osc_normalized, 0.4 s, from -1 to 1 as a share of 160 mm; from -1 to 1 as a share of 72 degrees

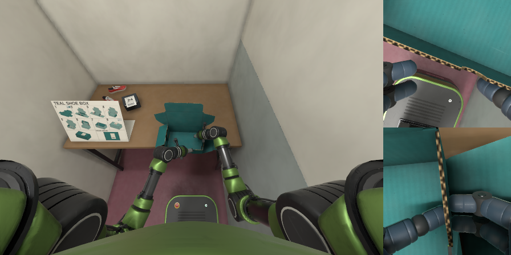R 550 -76 37, 38 -1 -92, -4 -100 0, 0, tips 0 -6 129, 12 9 129, -12 9 130. L 416 62 56, 29 -2 -96, 26 -96 10, 60, tips 0 39 138, 12 -38 139, -12 -38 139. Base. Head 0 57. Camera 101 0 857, 54 0 -84, 0 -100 0

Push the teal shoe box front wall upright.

[0.027, 0.008, 0.030, 0.011, -0.214, 0.017, 1.00, 0.000, 0.000, 0.000, 0.000, 0.000, 0.000, 0.000, 0.000, 0.000, 0.007, 0.001, 0.001, 0.000, 0.000, 0.000, 0.05, 0.000, 0.000, 0.000, 0.000, 0.000, 0.000, 0.000, 0.000, 0.000, 0.000, 0.000, 0.000, 0.000, 0.000]
